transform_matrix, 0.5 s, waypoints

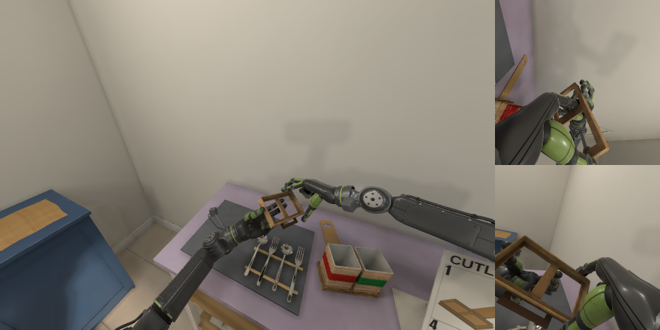R 546 -144 233, 15 56 -82, 77 45 45, 96, tips 15 -11 123, 24 101 126, 6 106 126, -10 41 62, -22 40 55. L 495 -62 260, -17 -57 81, -63 69 36, 88, tips 15 4 125, 24 -100 126, 7 -99 126, -10 -42 56, -22 -42 51. Camera 114 1 632, 86 3 -51, 3 -100 0
right matrix: -0.621 0.769 0.151 0.546 0.696 0.452 0.558 -0.144 0.361 0.452 -0.816 0.233; gripper: 0.096; thumb: 0.015 -0.011 0.123; index: 0.024 0.101 0.126; middle: 0.006 0.106 0.126; ring: -0.010 0.041 0.062; little: -0.022 0.040 0.055
left matrix: 0.759 -0.629 -0.166 0.495 0.449 0.690 -0.568 -0.062 0.472 0.356 0.806 0.260; gripper: 0.088; thumb: 0.015 0.004 0.125; index: 0.024 -0.100 0.126; middle: 0.007 -0.099 0.126; ring: -0.010 -0.042 0.056; little: -0.022 -0.042 0.051

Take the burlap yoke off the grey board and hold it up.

right matrix: -0.621 0.769 0.151 0.543 0.696 0.452 0.558 -0.156 0.361 0.451 -0.816 0.250; thumb: 0.015 -0.012 0.123; index: 0.024 0.106 0.124; ring: -0.010 0.041 0.065; little: -0.022 0.040 0.058
left matrix: 0.759 -0.630 -0.166 0.495 0.449 0.691 -0.567 -0.062 0.472 0.356 0.807 0.260; gripper: 0.073; thumb: 0.016 -0.011 0.126; index: 0.023 -0.091 0.127; middle: 0.007 -0.094 0.126; ring: -0.011 -0.042 0.056; little: -0.021 -0.041 0.051
